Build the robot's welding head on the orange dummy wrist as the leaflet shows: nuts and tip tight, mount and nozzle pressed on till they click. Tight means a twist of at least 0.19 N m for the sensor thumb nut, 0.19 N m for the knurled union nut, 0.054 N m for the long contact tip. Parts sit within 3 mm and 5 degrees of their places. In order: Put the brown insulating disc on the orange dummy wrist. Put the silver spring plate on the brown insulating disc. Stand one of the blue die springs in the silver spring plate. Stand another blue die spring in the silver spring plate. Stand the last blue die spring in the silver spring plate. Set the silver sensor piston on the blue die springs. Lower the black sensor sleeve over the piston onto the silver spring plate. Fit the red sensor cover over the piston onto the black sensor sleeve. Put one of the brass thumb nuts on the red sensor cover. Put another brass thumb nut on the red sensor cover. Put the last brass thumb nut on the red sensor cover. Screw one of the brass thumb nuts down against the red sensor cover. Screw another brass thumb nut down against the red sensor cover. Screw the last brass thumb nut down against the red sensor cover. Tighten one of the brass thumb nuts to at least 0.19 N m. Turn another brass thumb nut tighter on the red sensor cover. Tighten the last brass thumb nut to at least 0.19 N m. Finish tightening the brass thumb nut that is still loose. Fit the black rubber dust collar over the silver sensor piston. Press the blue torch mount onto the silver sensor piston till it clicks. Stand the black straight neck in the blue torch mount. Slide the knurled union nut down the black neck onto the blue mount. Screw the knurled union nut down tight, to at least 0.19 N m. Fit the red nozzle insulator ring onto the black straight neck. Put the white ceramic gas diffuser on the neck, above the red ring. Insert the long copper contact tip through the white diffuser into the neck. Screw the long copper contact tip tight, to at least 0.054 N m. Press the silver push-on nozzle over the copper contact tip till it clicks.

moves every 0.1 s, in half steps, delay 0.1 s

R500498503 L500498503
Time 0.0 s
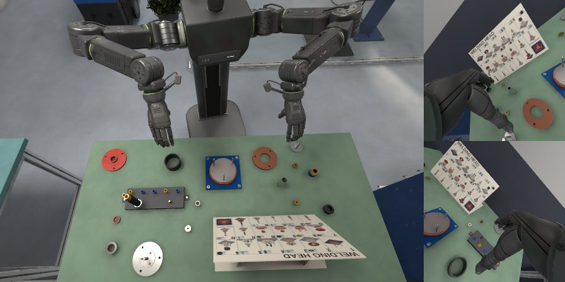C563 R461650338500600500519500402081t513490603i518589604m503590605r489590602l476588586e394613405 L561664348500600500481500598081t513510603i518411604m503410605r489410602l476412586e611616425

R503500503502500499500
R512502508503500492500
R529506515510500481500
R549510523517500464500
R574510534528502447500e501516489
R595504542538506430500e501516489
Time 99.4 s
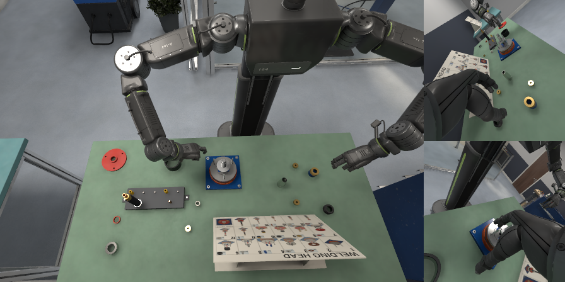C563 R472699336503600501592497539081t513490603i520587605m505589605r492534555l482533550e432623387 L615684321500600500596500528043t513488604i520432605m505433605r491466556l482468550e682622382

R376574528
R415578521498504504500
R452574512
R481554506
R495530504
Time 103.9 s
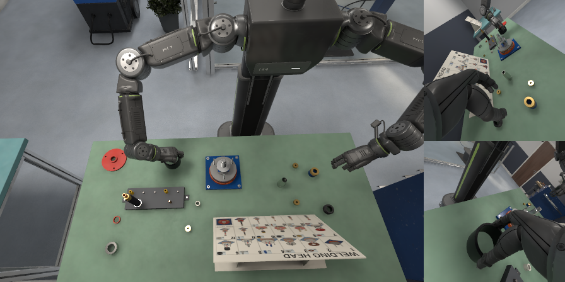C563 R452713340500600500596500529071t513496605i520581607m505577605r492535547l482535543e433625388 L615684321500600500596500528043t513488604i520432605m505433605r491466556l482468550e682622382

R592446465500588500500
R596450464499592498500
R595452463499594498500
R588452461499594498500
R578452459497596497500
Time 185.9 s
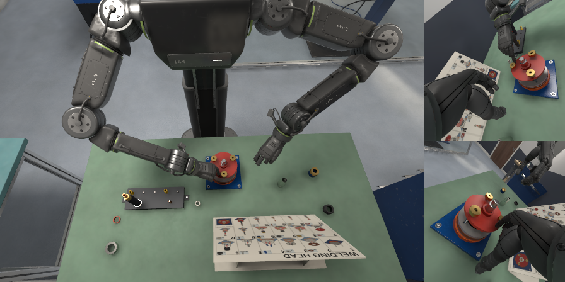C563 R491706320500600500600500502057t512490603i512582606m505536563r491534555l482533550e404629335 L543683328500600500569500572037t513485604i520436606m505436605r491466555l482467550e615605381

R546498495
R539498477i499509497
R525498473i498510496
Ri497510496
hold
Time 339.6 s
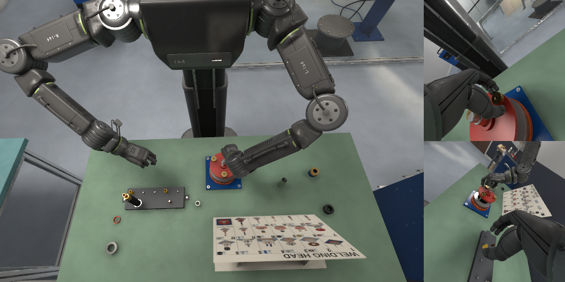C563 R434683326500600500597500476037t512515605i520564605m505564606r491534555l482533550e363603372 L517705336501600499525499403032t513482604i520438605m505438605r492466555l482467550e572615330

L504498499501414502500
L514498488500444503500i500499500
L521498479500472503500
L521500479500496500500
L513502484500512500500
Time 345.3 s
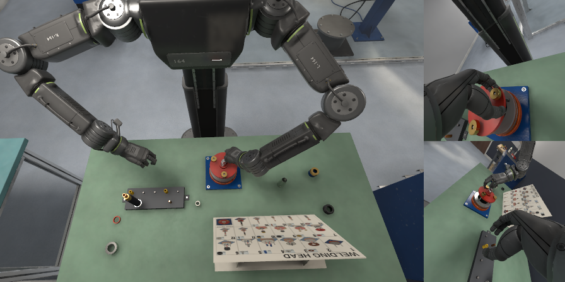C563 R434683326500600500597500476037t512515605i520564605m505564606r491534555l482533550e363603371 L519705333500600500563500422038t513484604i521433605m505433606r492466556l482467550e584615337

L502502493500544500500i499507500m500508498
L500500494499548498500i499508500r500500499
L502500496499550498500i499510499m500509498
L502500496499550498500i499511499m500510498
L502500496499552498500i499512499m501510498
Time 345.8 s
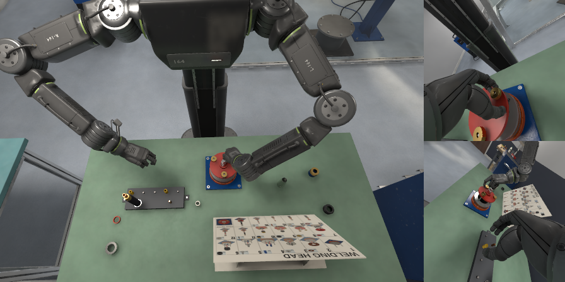C563 R433683326500600500597500476037t512515605i520564605m505564606r491534555l482533550e363603371 L518705333500600501538500407038t513484604i520433606m504434606r492466555l482467550e578616333

L502500493500552500500i499512498m501510497
L502500493500552500500i499513498m501510498e453496477
L502502493499552498500
L503500492497552500500i499514498
L503500492497552500500i499515497
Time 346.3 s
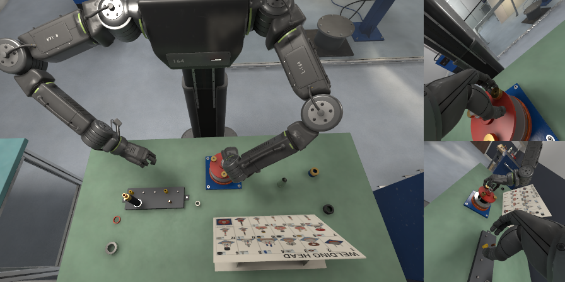C563 R433683326500600500597500476037t512515605i520564605m505564606r491534555l482533550e363603371 L516705333500600501505501400036t513484604i520433606m504438605r492466555l482467551e569616329

L503500492499550498500i499516497
L503500492499550498500i499517496
L503500492499544498500i499518496e459490483
L505500490499534498500i499519496m503506498e464486483
L506500489499524498500m503505498e473486487
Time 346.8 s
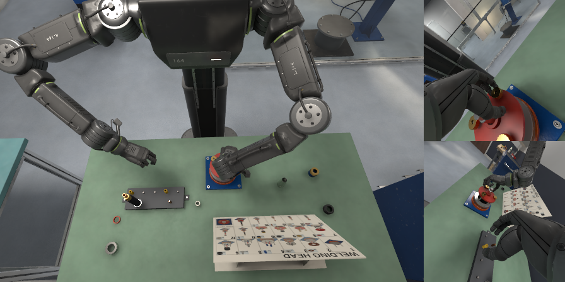C563 R434683326500600500597500476037t512515605i520564605m505564606r491534555l482533550e363603371 L515705333500600501475501403034t513484604i520434605m503440605r492466555l482467551e562616326

Li498519496m503505498
Li498520496m503505498
Li498520495m503505498
Li498521495m503505498
hold
Li497522495
L508500488t500503500i497519495m502502498
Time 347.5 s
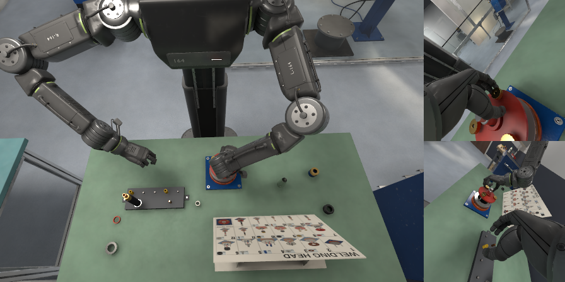C563 R434683326500600500597500476037t512515605i520564605m505564606r491534555l482533550e363603371 L515705333500600501468501405035t513484604i521435605m506438605r492466555l482467551e559614325

L510500502
L512500516m502502499
L511500519m502501500
Li500515496m502500500
L502498509i500510497m500497501
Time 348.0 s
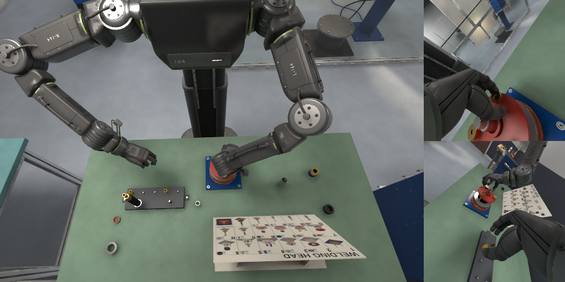C563 R434683325500600500597500476037t512515605i520564605m505564606r491534555l482533550e363603371 L517706335501600500468500405033t512486604i518444604m508439604r492466555l482467551e560614325

Li500506498m497497501
Li500503499m497497501
Li500501500
Li501499501
Li501497501
Li501496501
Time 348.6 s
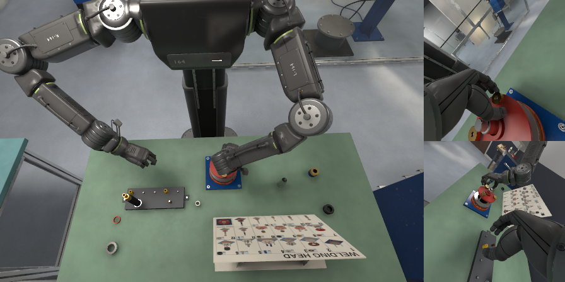C563 R434683325500600500597500476037t512515605i520564605m505564606r491534555l482533550e363603372 L517705336501600500467500406035t512487604i520444604m506435605r492466555l482467551e560614325

Li500495501
Li500493501
L503486503
L501464502i500496500
L501438502t500505500i500494500m500495500e518456493
L501418502t500506500i500493500m500493500e512432487
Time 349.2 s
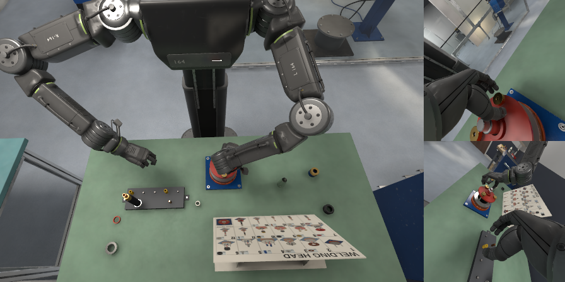C563 R434683326500600500597500476037t512515605i520564605m505564606r491534555l482533550e362603372 L517703336501600500467500406039t512487604i520436605m506435605r492466555l482467551e561613325

L517408496500486500500i500494500e530418492
L542406482500462500500t500503500e567418511
L569414470501438502500e604430534
L588424461501422502500e625442556
L597434456501414502500e628456572
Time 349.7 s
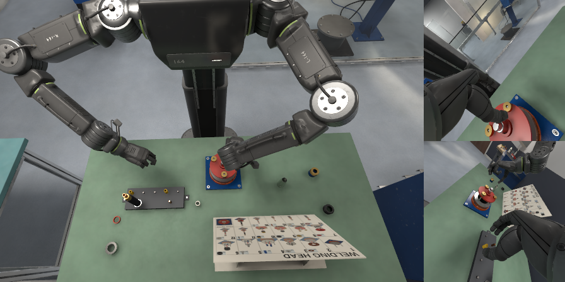C563 R433683326500600500597500476037t512515605i520564605m505564606r491534555l482533550e363603371 L521687333501600499482499402052t512493604i520429605m506428605r492466555l482467551e571598325

L596442452501410502500e622472582
L590448446500408500500
L584456438502406499500
L573464429502406499500
L562470422500408500500
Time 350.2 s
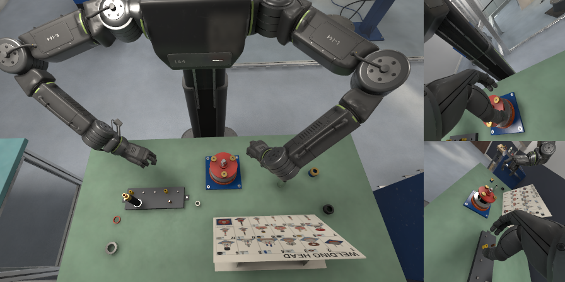C563 R434683326500600500597500476037t512515605i520564605m505564606r491534555l482533550e363603372 L539675323500600500541500409052t512493604i520428605m506428605r492466555l482467551e594592340

L552478413500408500500e530496535
L539484405500408500500e516498518
L533490400500408500500e505500506
L526496398498408501500
L527498406497408500500
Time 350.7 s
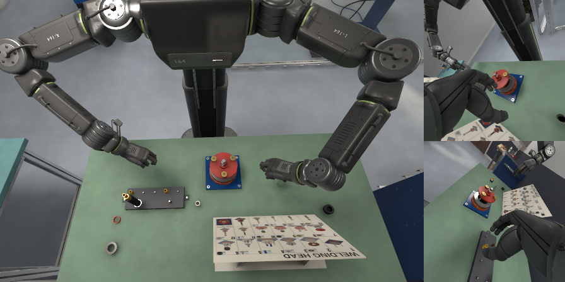C563 R434683326500600500597500476037t512515605i520564605m505564606r491534555l482533550e363603371 L549671305500600501587501451052t512493604i520428605m506428605r492466555l482467551e600592347

L533498419497408500500
L541498438499408498500
L551498458497408500500
L562500480497408500500
L572500504497408500500
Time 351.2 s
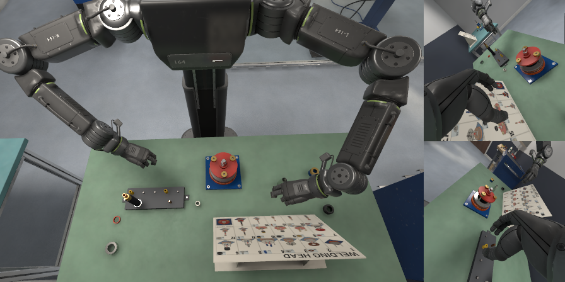C563 R434683325500600500597500476037t512515605i520564605m505564606r491534555l482533550e362603372 L556671290500600501599500512052t512493604i520428605m506428605r492466555l482467551e603592351

L582500524500408500500e547494591
L588500540498408501500e549504606
L592504545498408501500e543512611
L595512545498408501500e534514600
L595524537498408501500
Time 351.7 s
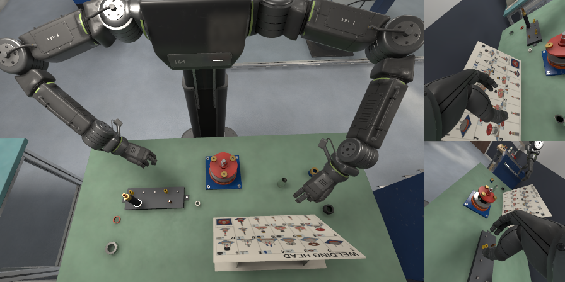C563 R434683326500600500597500476037t512515605i520564605m505564606r491534555l482533550e363603372 L572671293500600501573500569052t512493604i520428605m506428605r492466555l482467551e612592369

L593538525498408501500
L593556512500408500500
L592572500500408500500
L592588487499408498500
L591602474499408498500
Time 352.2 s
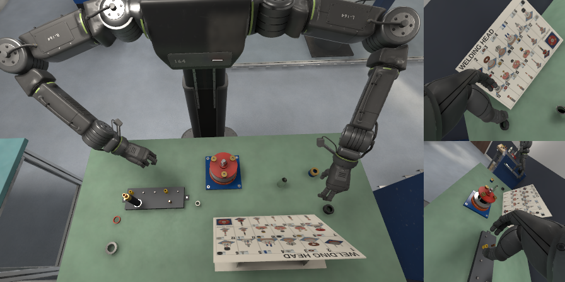C563 R434683326500600500597500476037t512515605i520564605m505564606r491534555l482533550e363603371 L591680298499600501518499598052t512493604i520428605m506428605r492466555l482467551e615595379

L592614465497408497500
L592622460497408497500
L587626459497412497500
L576628463497420497500
L556620473499438496500e425594419
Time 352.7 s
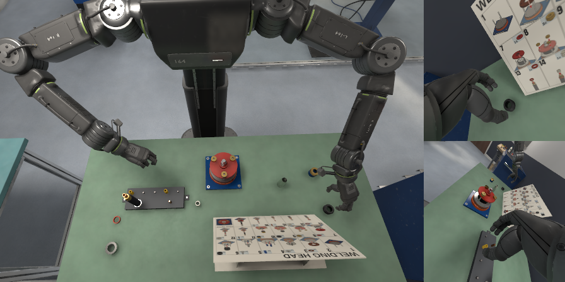C563 R434683325500600500597500476037t512515605i520564605m505564606r491534555l482533550e363603371 L609702291498600501458499591052t512493604i520428605m506428605r492466555l482467551e610606366

L532604485500460497500
L513576494
L503544500
L498520501
hold
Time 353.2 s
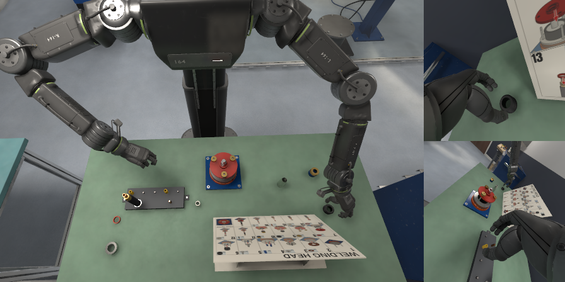C563 R434683325500600500597500476037t512515605i520564605m505564606r491534555l482533550e363603372 L616721287499600500434499576052t512493604i520428605m506428605r492466555l482467551e598621355

L498502501499500498500
hold
hold
hold
hold
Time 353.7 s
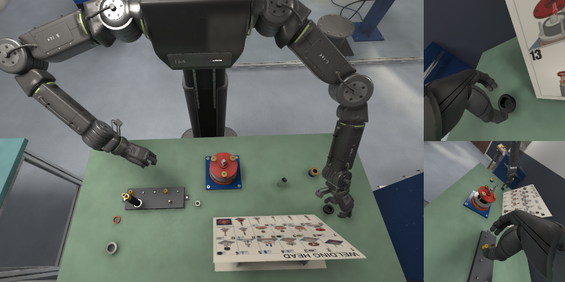C563 R434683326500600500597500476037t512515605i520564605m505564606r491534555l482533550e363603372 L617722287500600500434500575052t512493604i520428605m506428605r492466555l482467551e598622355

hold
L498498501
hold
L497498500
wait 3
L497514505
L497530508
L498540507502498499500
L498538504
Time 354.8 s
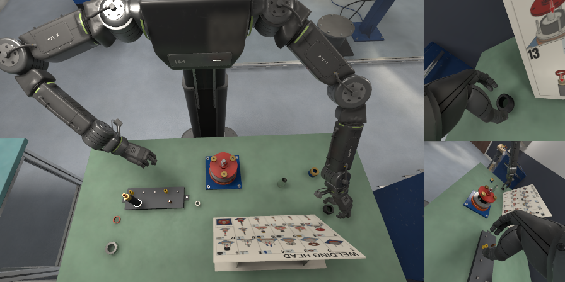C563 R434683326500600500597500476037t512515605i520564605m505564606r491534555l482533550e363603371 L616724287500600500434500575052t512493604i520428605m506428605r492466555l482467551e596624355

L498526501
L497514503499500498500
hold
Lt500496500i500503500m500503500
L500500503t500494500i500505500m500505500
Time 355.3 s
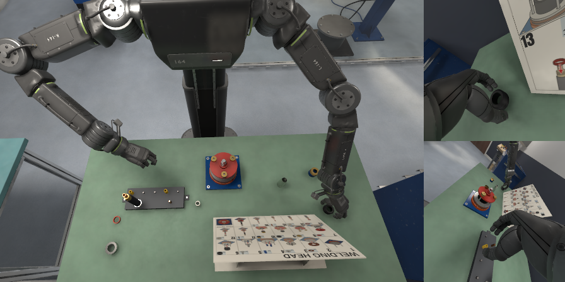C563 R434683325500600500597500476037t512515605i520564605m505564606r491534555l482533550e363603371 L616729287500600500434500575052t512493604i520428605m506428605r492466555l482467551e592628353

Lt500494500i500505500
Lt500495500i500505500m500505500
Lt500496500i500505500m500505500
Lt500496500i500505500m500505500
Lt500496500i500505500m500505500
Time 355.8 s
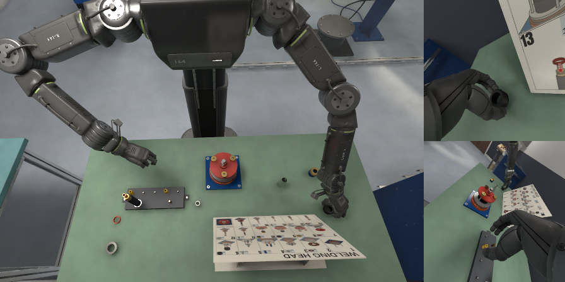C563 R434683326500600500597500476037t512515605i520564605m505564606r491534555l482533550e363603371 L616729287500600500434500575038t513486604i520436605m506435605r492466555l482467551e592628353

Lt500496500i500505500m500505500
Lt500499500i500501500m499500500
Lt501493499i499502499m500502499l500500499
Lt501487498i499505499m500504499r500500498l500500498
Lt501485497i499507499m500506498l501500498
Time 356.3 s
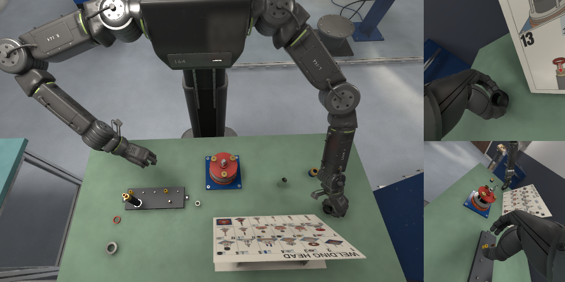C563 R434683326500600500597500476037t512515605i520564605m505564606r491534555l482533550e363603372 L616729287500600500434500575032t513484604i520439605m505438605r492466555l482467550e592628353

Lr500500497l501500498
Lt501486497i499509498m500509498l501500498
Lt501486497i499509498r500500498l500500498
Lr500500498l500500498
hold
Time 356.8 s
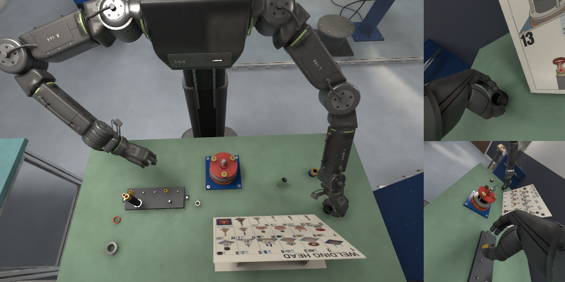C563 R434683326500600500597500476037t512515605i520564605m505564606r491534555l482533550e363603371 L616729288500600500434500575029t513482604i520441605m506440605r492466552l483467547e592628354

Lr500500498l500500498
hold
L500494503m499506498r500499498l500499498
L500480503
L498460501
L495440504500502500500
L487426506500506500500r499499499l500499499e550436521
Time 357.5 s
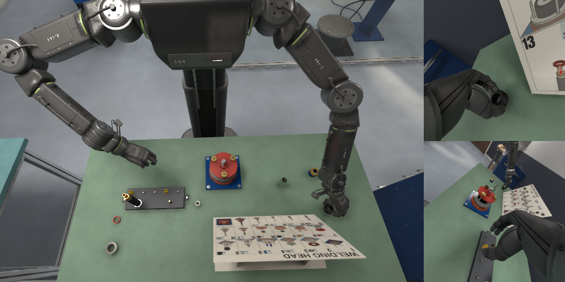C563 R434683325500600500597500476037t512515605i520564605m505564606r491534555l482533550e363603372 L616727288500600500434500575028t513482604i519441605m505441605r492466548l482466544e594626354

L450426522501520502500
L408430537501538502500
L374438551501552502500
L356444556500560503500
L348448560500562503500e530464538
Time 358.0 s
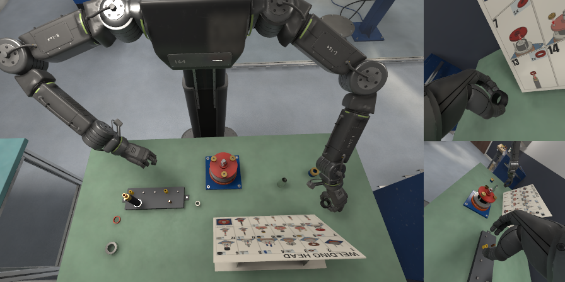C563 R434683326500600500597500476037t512515605i520564605m505564606r491534555l482533550e363603371 L605714292501600500447500585028t513481604i519441605m505441605r491465547l482465543e605615361

L345448560500564503500e522470529
L344450561500564503500e516474518
L344450561501564502500
L344450561501564502500t500485496r500499499
L344450561501564502500
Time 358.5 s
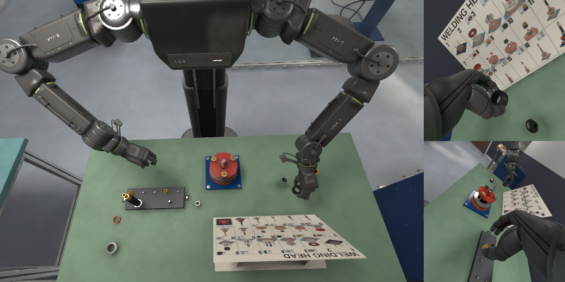C563 R434683326500600500597500476037t512515605i520564605m505564606r491534555l482533550e363603371 L575704303501600500486500599028t513481604i519441605m505441605r491465547l482465543e610609367

L344450561501566502500
L344452561501566502500e487498469
L344452561501566502500e480500456
L345452563500564503500e473500444
L345452563501564502500
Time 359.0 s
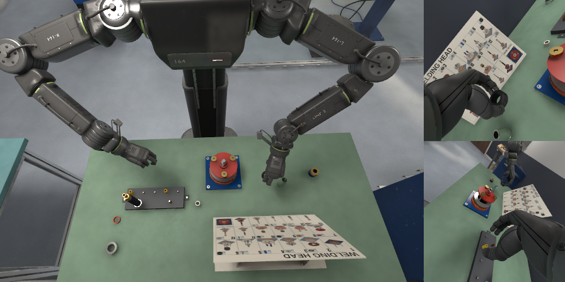C563 R434683326500600500597500476037t512515605i520564605m505564606r491534555l482533550e363603371 L545694315501600500529500596027t511481604i519441605m505440605r491464547l482465543e608608364

L345452563501564502500
L347456561501564502500
L357468558501560502500e428512411
L398502544501544502500e438518432
L440532528501526502500
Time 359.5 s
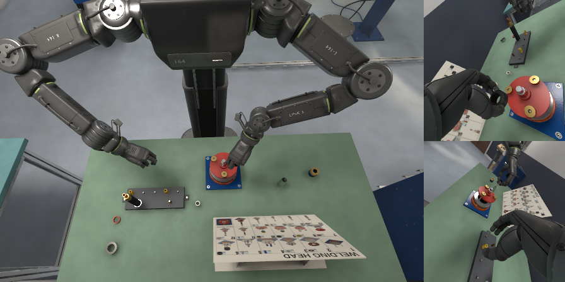C563 R434683326500600500597500476037t512515605i520564605m505564606r491534555l482533550e363603371 L514685326500600500567500575027t511481604i519441605m505440605r491464547l482465543e599610349

L475538514
hold
hold
hold
Lt502487497
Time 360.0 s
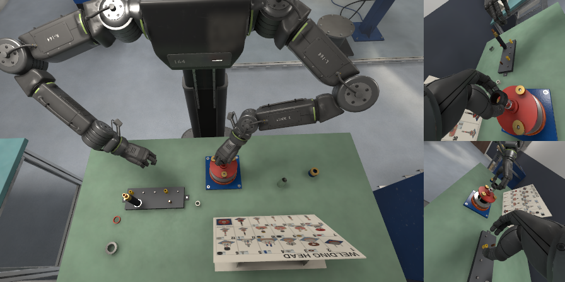C563 R434683326500600500597500476037t512515605i520564605m505564606r491534555l482533550e363603372 L507690330500600500575500567027t511481604i519441605m505440605r491464547l482465543e593614344

hold
L501502502
L503508503496502501500
L502514506493502504500
L502518506493502504500
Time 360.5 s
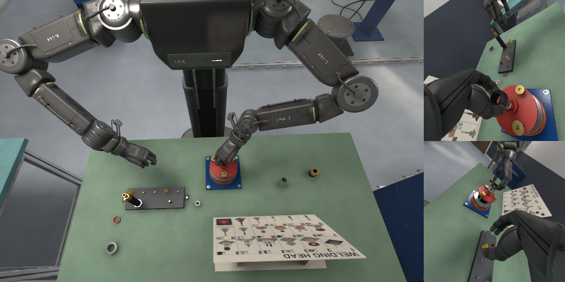C563 R434683326500600500597500476037t512515605i520564605m505564606r491534555l482533550e363603371 L507691330500600500575501566028t512481604i519441605m505440605r491464547l482465543e593614344

L502520506
L501522504
L501522502
L501524502
L501522502
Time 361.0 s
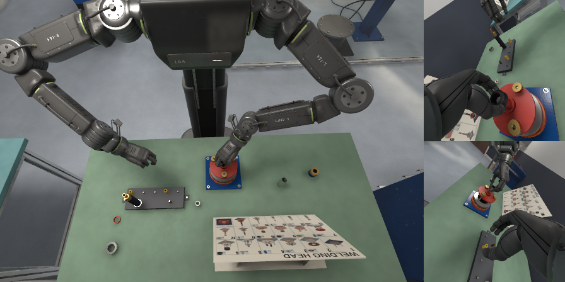C563 R434683326500600500597500476037t512515605i520564605m505564606r491534555l482533550e363603371 L507695330498600497575503566028t512481604i519441605m505440605r491464547l482465543e593618347

hold
L501508504
hold
hold
hold
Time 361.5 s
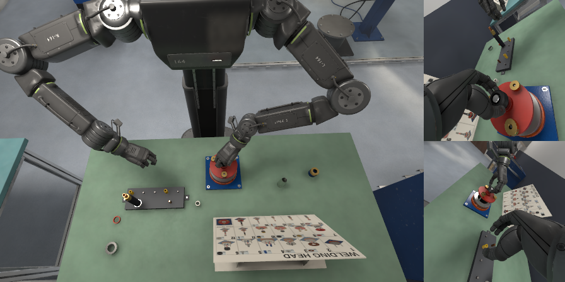C563 R434683326500600500597500476037t512515605i520564605m505564606r491534555l482533550e363603371 L507698330498600497575503566030t512483604i520440605m505440605r491464547l482465543e592620347

L501508502
L501514502
L501520502
L501520502
hold
hold
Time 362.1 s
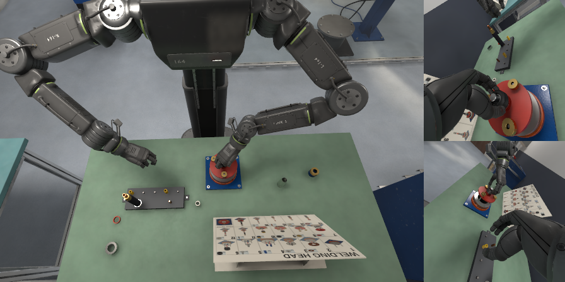C563 R434683326500600500597500476037t512515605i520564605m505564606r491534555l482533550e363603371 L507700330498600497575503566031t512483604i520440605m505439605r491464547l482465543e592621348

hold
hold
L501500502t501488498i500505499m500506499
Lt500496500i500502500m500502500
Lt500501500i500499500m500499500
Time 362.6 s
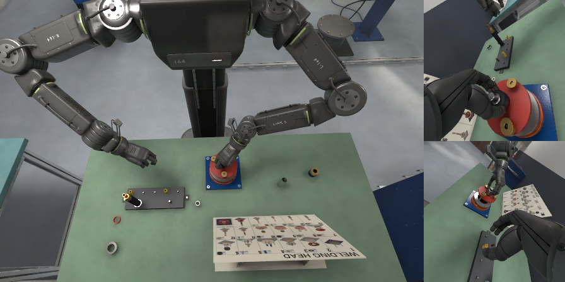C563 R434683326500600500597500476037t512515605i520564605m505564606r491534555l482533550e363603371 L507701330498600497575503566031t512483604i520440605m505439605r491464547l482465543e592622348

Lt500501500
Lt500502500i500498500m500498500
Lt500502500i500498500m500498500
Lt500505500i500494500m500494500r500501501l500500501
Li500494500
Lt501503500r500500504l500502504
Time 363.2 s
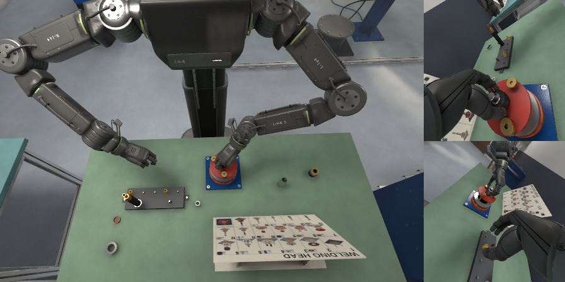C563 R434683326500600500597500476037t512515605i520564605m505564606r491534555l482533550e363603371 L507701330498600497575503566039t512487605i520436605m505435606r491464547l482465543e592622348

Lr500501503l500501503
Lr500501506l501501505
hold
Lr500500504l501501502
Ll500500501
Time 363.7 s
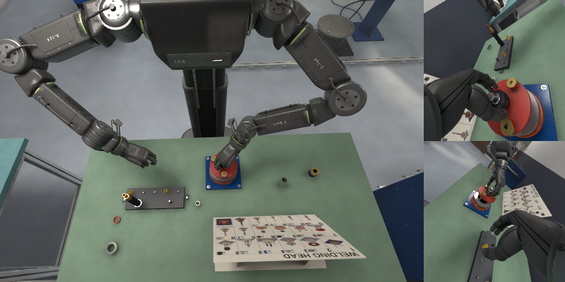C563 R434683326500600500597500476037t512515605i520564605m505564606r491534555l482533550e363603371 L507701330498600497575503566046t513490605i520432605m505432606r492466553l482467549e592622348

Lr500500501l500500501
Ll500500501
hold
L501496502
L501476502
L505452503t500502500i500498500m500498500e512466492
L522430504500502500500
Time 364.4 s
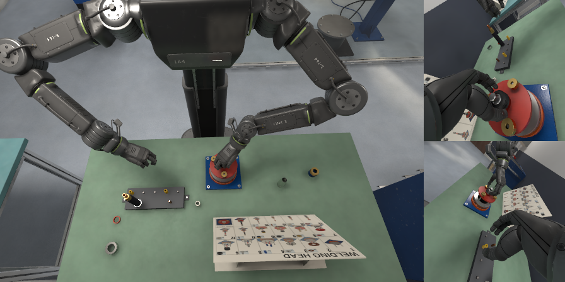C563 R434683326500600500597500476037t512515605i520564605m505564606r491534555l482533550e363603371 L507700330498600497575503566046t513490605i520432605m505432606r492466555l482467550e592621348

L548424503500504500500i500498500
L589440502502508499500
L625464500502512499500
L650484499504512499500e586426611
L662494497504512499500e577436626
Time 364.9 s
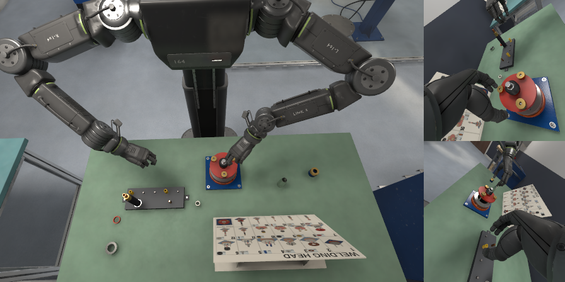C563 R434683326500600500597500476037t512515605i520564605m505564606r491534555l482533550e363603371 L521688330499600497578502562050t513492605i520430605m505430606r492466555l482467550e602608354

L667498498503512500500e561442622
L663498499500510500500e544440602
L646498495e530446577
L628498492498502501500e519466568
L620502492500502500500e513492570
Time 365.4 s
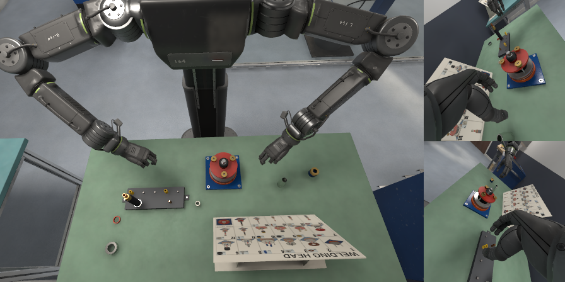C563 R434683326500600500597500476037t512515605i520564605m505564606r491534555l482533550e363603371 L553688330499600500583501556050t513492605i520430605m505430605r492466555l482467550e615596376

L627510494e509506569
L641520495500504500500e506510556
Re501502502 L649534498498506501500e503514531
L653548497497506500500e497516503
L648564496e492526475
